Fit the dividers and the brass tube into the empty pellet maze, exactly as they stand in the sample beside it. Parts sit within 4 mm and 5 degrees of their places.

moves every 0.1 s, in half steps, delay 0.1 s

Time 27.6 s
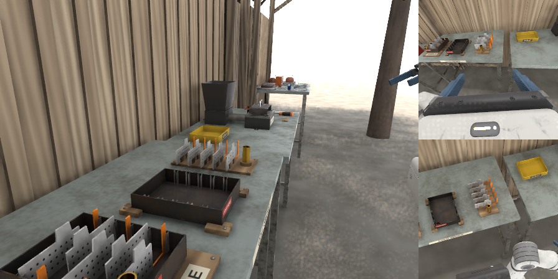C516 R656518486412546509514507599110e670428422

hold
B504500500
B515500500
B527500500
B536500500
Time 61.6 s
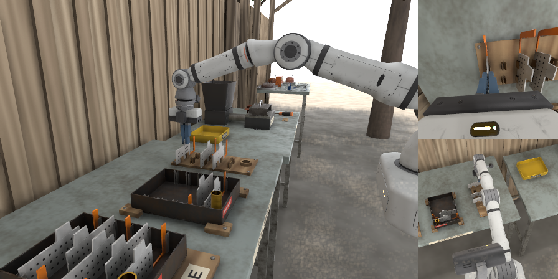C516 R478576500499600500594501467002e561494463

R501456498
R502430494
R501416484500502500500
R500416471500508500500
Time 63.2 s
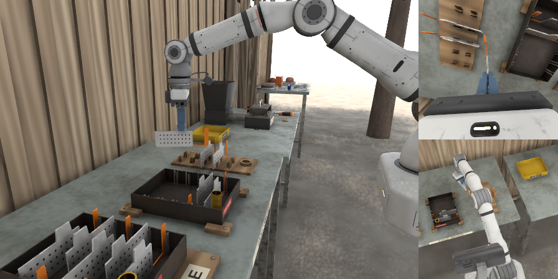C516 R477554464500600501494501400002e566472443

R500498435500584500500
R498500435500582500500
R499500433500582500500
R499498433499582502500
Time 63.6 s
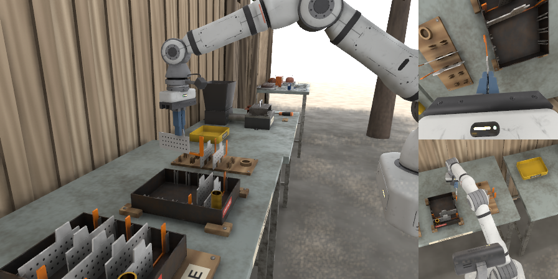C516 R477554451501600500439501421002e566469436

R500498434499582502500
R500498434500582500500
R498500435500582500500
R498502435500582500500
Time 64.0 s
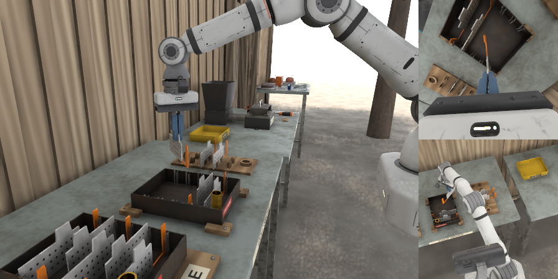C516 R477554437500600500405500467002e567468430

R499506439500576500500
R500514448500566500500
R500526465500546500500
R500530479499528502500
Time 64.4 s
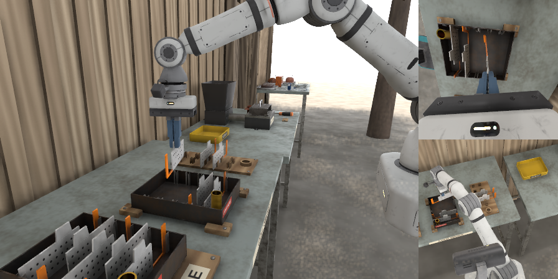C516 R477556424500600500402500520002e566468424

R501528490
R501520496500504500500
R500512500
R498506501
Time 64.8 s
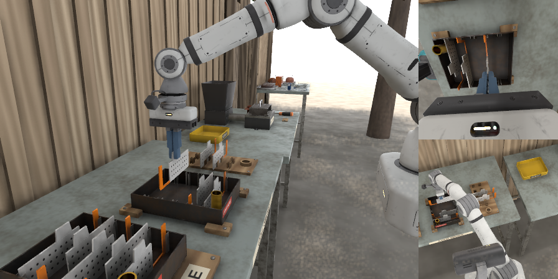C516 R477561421500600500405500533002e565469423

hold
R502500501
hold
hold
R501500498502502501500
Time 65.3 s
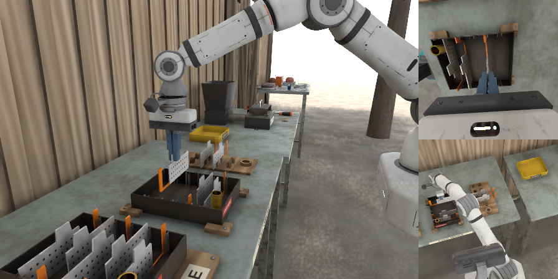C516 R477562421500600500405500533002e565470423

R501502498
R501510496
R501518496499500502500
R501530498
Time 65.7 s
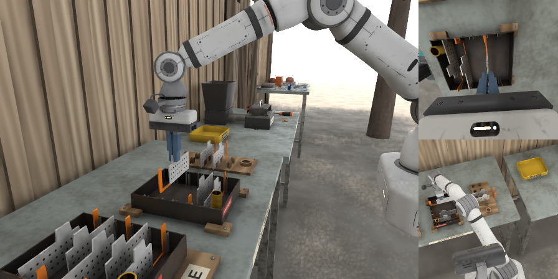C516 R477563421500600500406500533002e565470422

R500536500
R500542500
R500540500
R500532500
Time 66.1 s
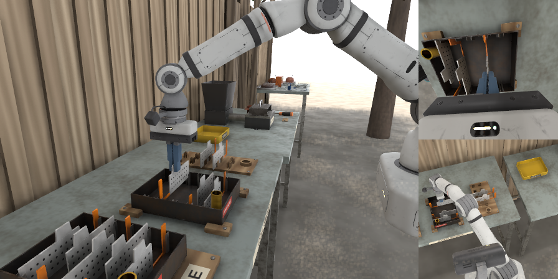C516 R477571421499600500406499533002e563472422

R500524500
R500512500
R502506501
hold
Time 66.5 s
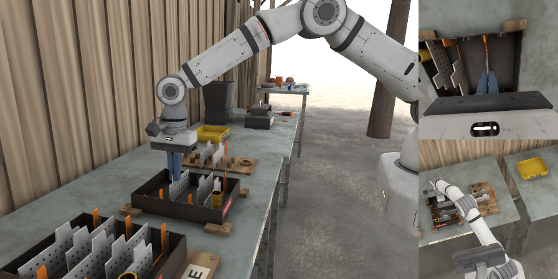C516 R477576421499600500406499533002e561475422

hold
R500502500500500500519
hold
hold
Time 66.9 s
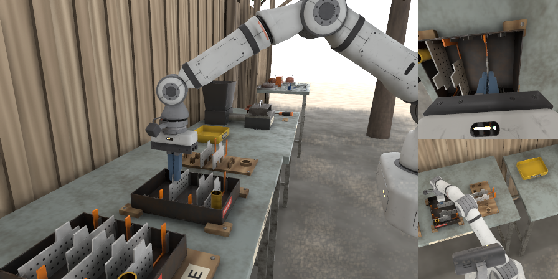C516 R477576421499600500406499533004e561475422

hold
hold
hold
R500496500
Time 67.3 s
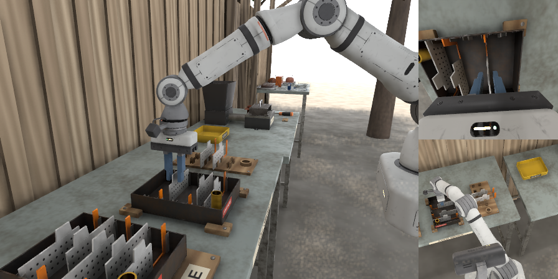C516 R477576421499600500406499533021e561475422

R500488500
R503474503498500499500
R506460508496500501500
R514458525491500504500
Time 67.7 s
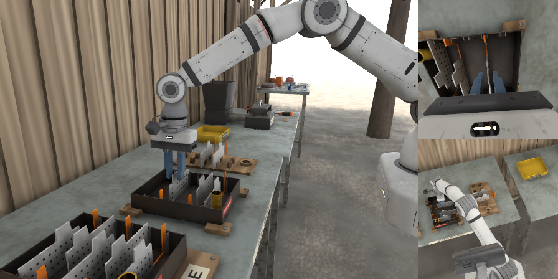C516 R477574421499600500406499533021e562474422

R524470546481500507500
R533484566473500509500
R541492581468500511500
R545496588465498513500
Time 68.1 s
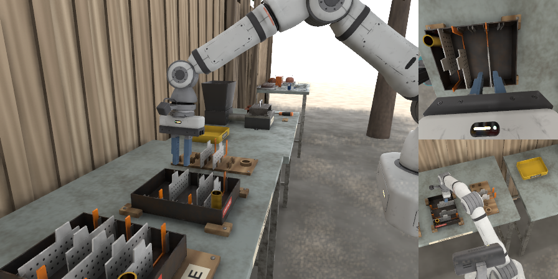C516 R481568429495599488406499534021e568466430

R547496591463498512500
R545496590463500512500
R545496590463500512500
R545496590463500512500
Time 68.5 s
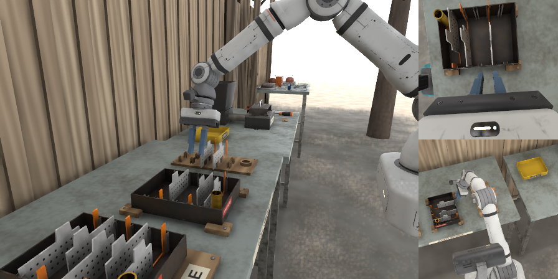C516 R490567448486592463406499533021e574462446

R546494592463500512500
R544494592463500512500
R546492592463500514500
R543494589465500513500
